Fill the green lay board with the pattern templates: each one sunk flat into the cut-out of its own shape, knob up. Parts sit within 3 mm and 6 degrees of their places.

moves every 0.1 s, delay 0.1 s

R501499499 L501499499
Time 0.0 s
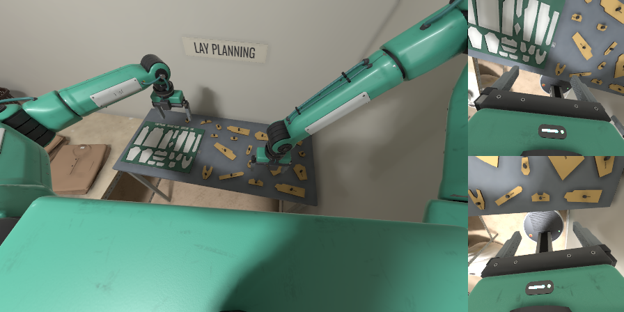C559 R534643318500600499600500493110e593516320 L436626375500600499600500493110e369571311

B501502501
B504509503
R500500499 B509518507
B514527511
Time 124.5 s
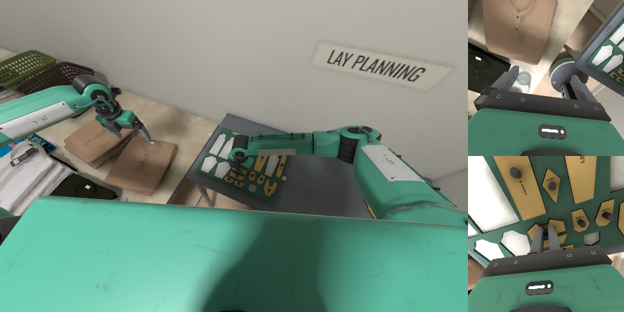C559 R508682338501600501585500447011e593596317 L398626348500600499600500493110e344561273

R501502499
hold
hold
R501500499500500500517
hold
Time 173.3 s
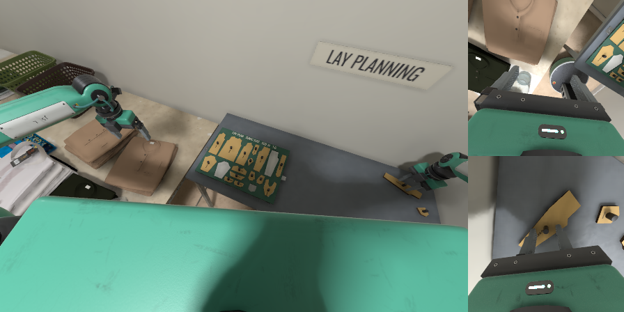C559 R708682317500600500515500401040e655577259 L398626348500600499600500493110e343562273

hold
hold
hold
R499499499500500500460
hold
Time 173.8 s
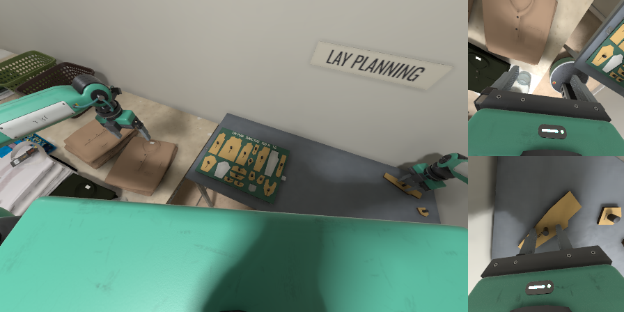C559 R708683317500600500515500401032e655578259 L398626348500600499600500493110e343562273

hold
hold
hold
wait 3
R499488499
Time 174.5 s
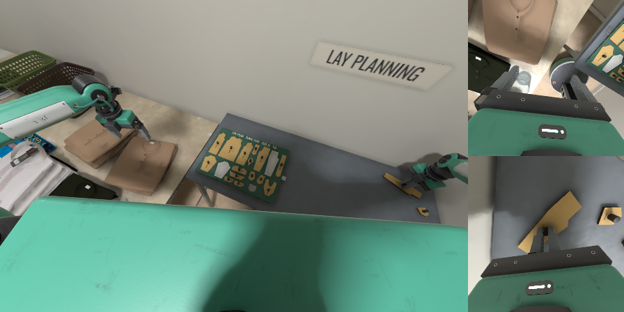C559 R708683317500600500515500401010e655578259 L398626348500600499600500493110e343562273

R498477499500499500500
R492474500500497500500
R484478502500495500500
R473482505500491500500
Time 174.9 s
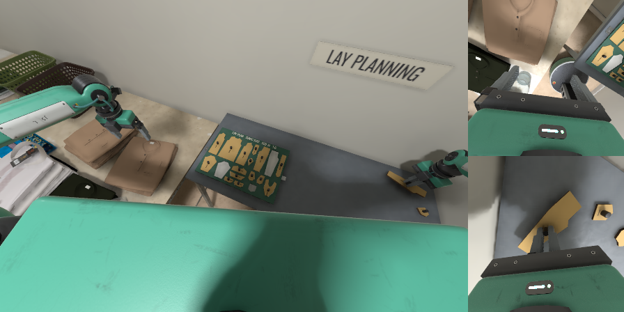C559 R705674317500600500520500402010e658570253 L398626348500600499600500493110e343562273

R463487507500487500500
R454492509500483500500
R448495510500481500500
R444496511500481500500
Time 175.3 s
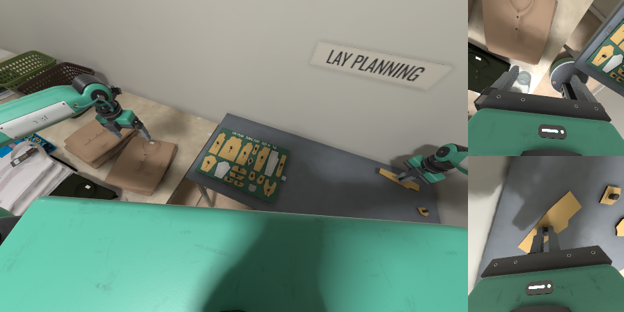C559 R686671321501600500542500409010e660565248 L398626348500600499600500493110e343562273

R443496511500481501500
R444497510500480501500e499497505
R444497510500480500500e499498509
R444497511500480500500
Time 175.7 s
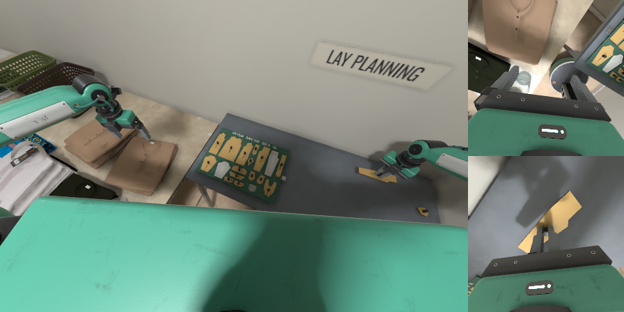C559 R662670327500600500567500426010e660564249 L398626348500600499600500493110e343562273

R444498510500481501500
R444498510500481501500
R445499510500480500500
R445498511500480500500
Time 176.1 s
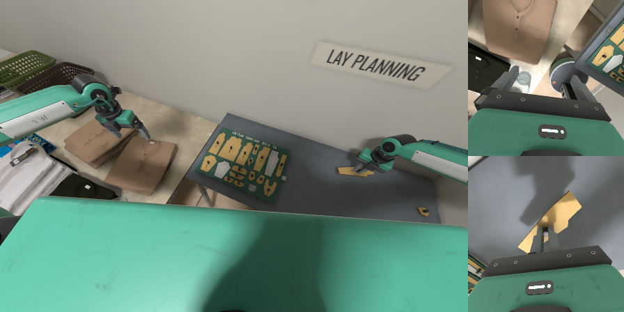C559 R638669331500600500586500449010e659566254 L398626348500600499600500493110e343562273

R444499511500481500500e492506526
R444500510500480501500
R444500510500480501500
R445500510500481500500
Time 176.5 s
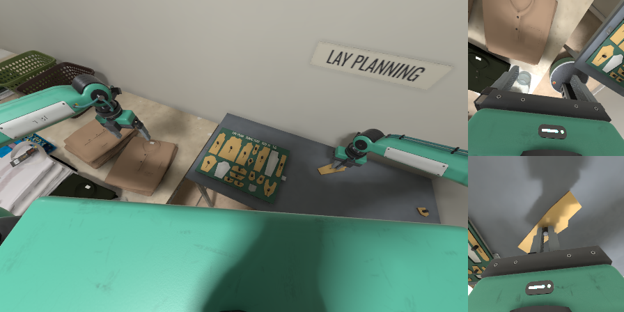C559 R617669336500600500596500473010e655570266 L398626348500600499600500493110e343562273

R444500510500480500500
R444500510500480501500e481510536
R445500511501481500500e478510537
R445501511501481500500e476509537
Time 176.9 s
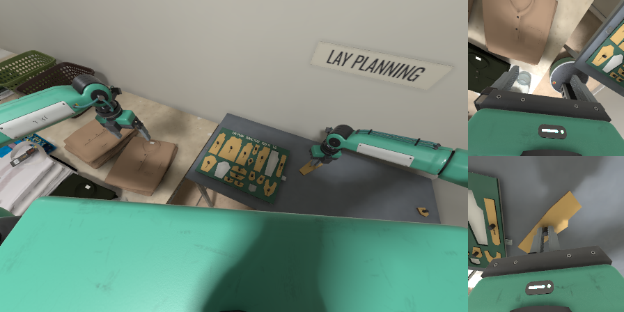C559 R590670341500600500600500506010e647575280 L398626348500600499600500493110e343562273

R444502510500480501500
R445501510500480500500
R446502509500481500500
R452505508500483500500
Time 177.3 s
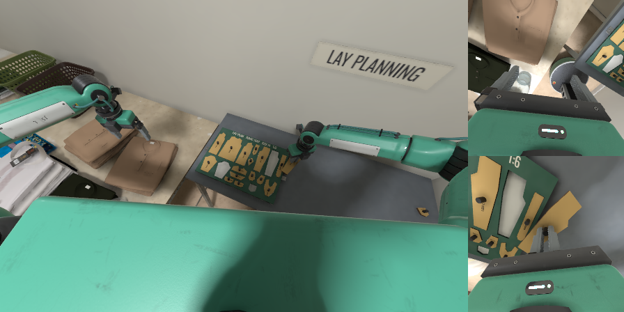C559 R566671346499600500594501535010e635580296 L398626348500600499600500493110e343562273

R459508507500485500500e470509527
R471511505501490501500e476507520
R482513503501494501500e483508512
R493512501500497500500
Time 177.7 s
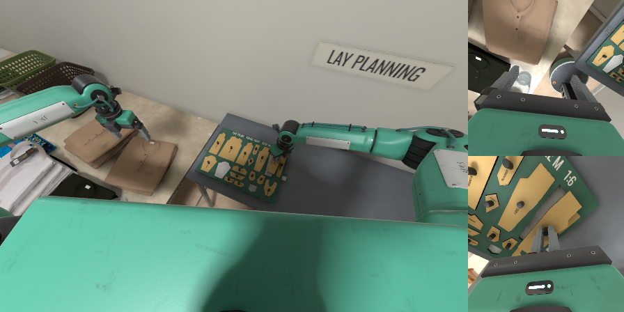C559 R553675349499600500587501549010e625583304 L398626347500600499600500493110e344561273

R499509499
R502505499
hold
hold
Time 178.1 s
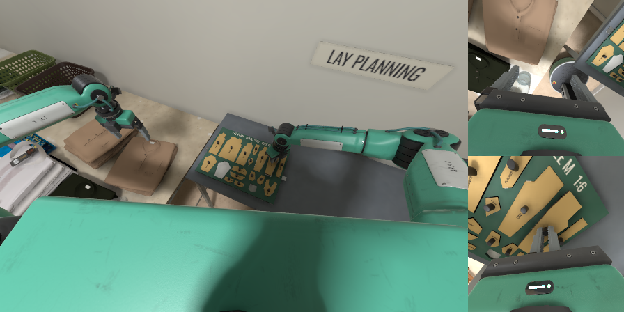C559 R552679349499600499586501551010e623585305 L398626348500600499600500493110e343561273

hold
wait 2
R502499498
hold
hold
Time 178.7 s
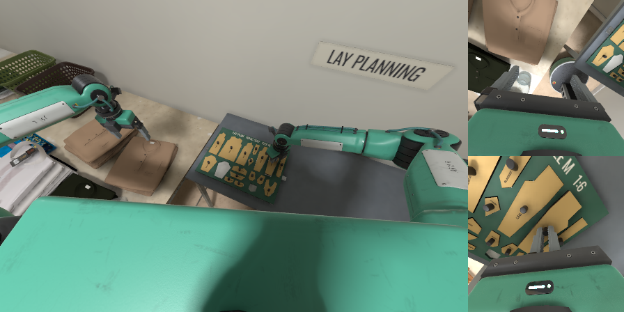C559 R552679349499600499586501551010e624585304 L398626348500600499600500493110e343561273

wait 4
R501501499
R502504499
R502505499
R501504499
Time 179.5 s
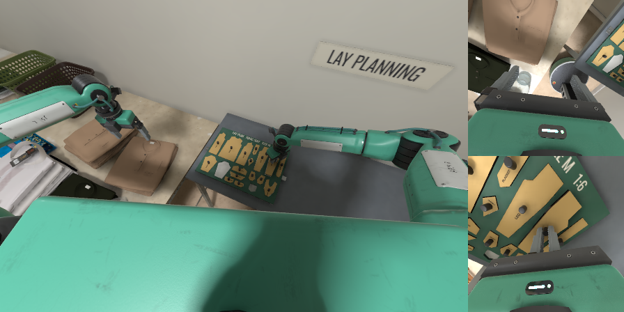C559 R552680349499600499586501551010e624586304 L398626348500600499600500493110e343561273

R500504499
R501504499
hold
hold
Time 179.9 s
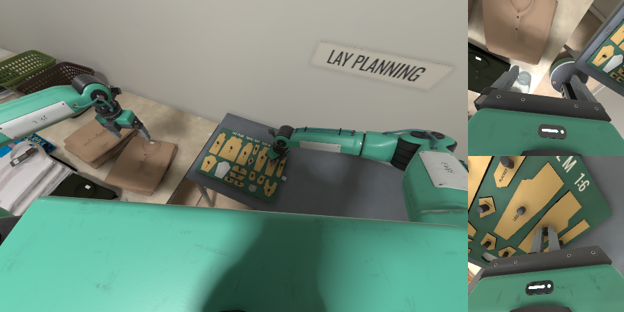C559 R552682349499600499586501551010e623586304 L398626348500600499600500493110e343561273

hold
hold
R500500499500500500518
hold
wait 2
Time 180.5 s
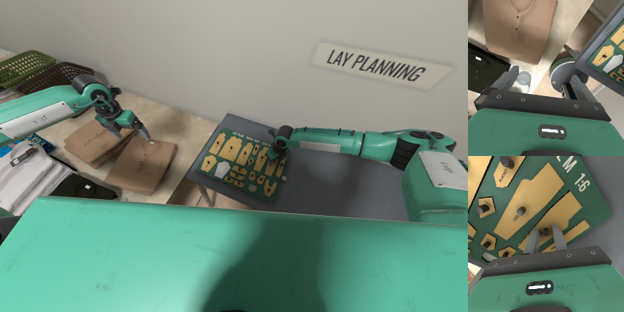C559 R552682349500600499586501551028e623587304 L398626348500600499600500493110e343561273

hold
R501499499
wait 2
R501491499
R502482498
R507480495
R514484491500501500500
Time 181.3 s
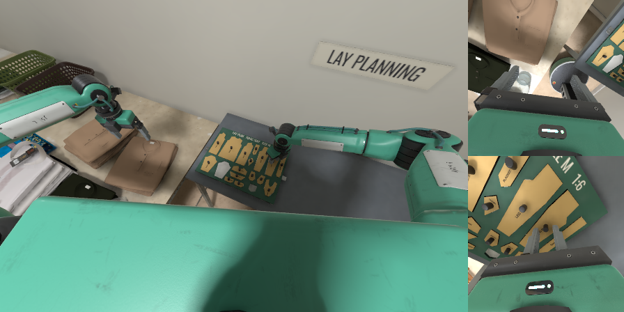C559 R553676348500600499586501551028e626584303 L398626347500600499600500493110e343561273

R524489485500503500500
R533494480500504500500
R541496475500505500500e530489471
R547497471500506500503e533487465
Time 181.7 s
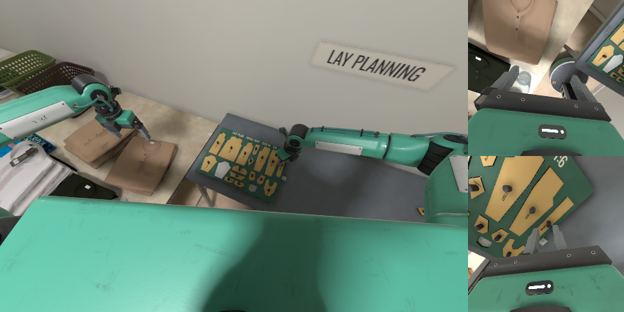C559 R566673340500600499589501546028e637580293 L398626347500600499600500493110e343561273

R549497470500506500500e533486461
R549498469500506500500
R549498470500506500500
R548499470500506500500
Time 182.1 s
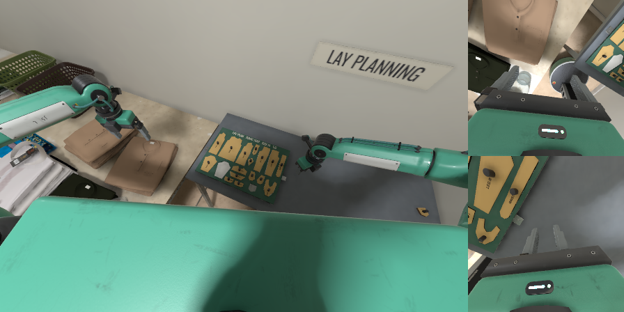C559 R587672327499600500593501538031e650574275 L398626348500600499600500493110e343562273

R548498470500506500500
R549498470500506500500
R549498470500506500500
R549498470500506499503
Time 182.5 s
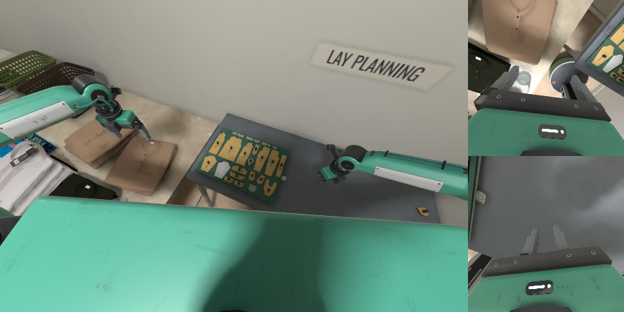C559 R608672315499600500596501529031e659567254 L398626348500600499600500493110e343562273

R547499470500506499500
R547500469500507500500
R548499470500506500500
R549500470500506500500
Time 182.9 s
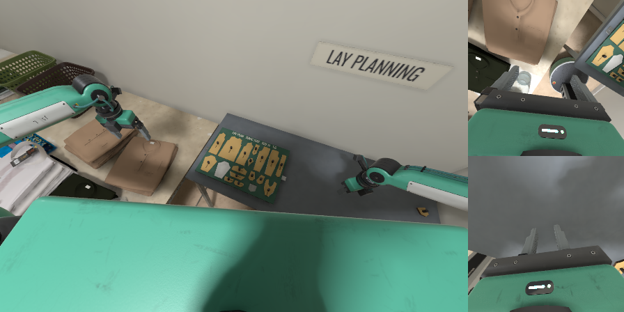C559 R629671302500600500598500520034e662560236 L398626348500600499600500493110e343562273

R549500470500506500500
R548500469499506500500
R548500469500506499500
R548501470500506499503e498490476
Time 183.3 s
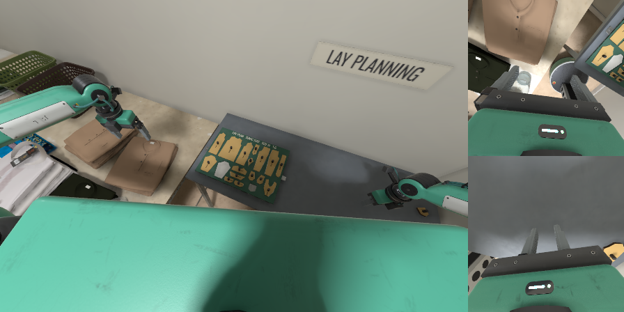C559 R653672287500600500600500510034e662553223 L398626348500600499600500493110e343562274

R548501470500506500500e498492479
R547501471500506500500e498493482
R548501470500507499500
R548502470500506499500
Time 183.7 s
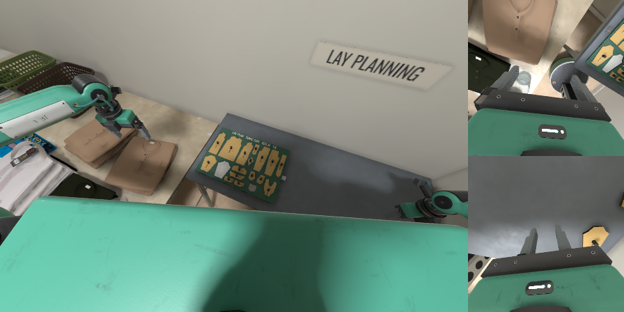C559 R671673276500600500600500501037e660549215 L398626348500600499600500493110e343562274

R548502469500506500500
R547502470500506500500
R542503473500505499500
R535504478500505499503
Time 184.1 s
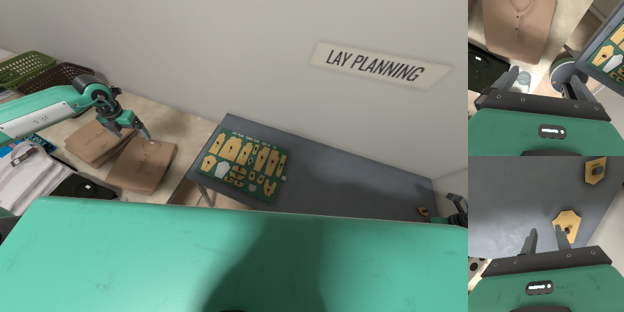C559 R691674264500600500600500493037e660548213 L398626348500600499600500493110e343562274

R525505484
R516505490500502500500
R507503495
R501500498
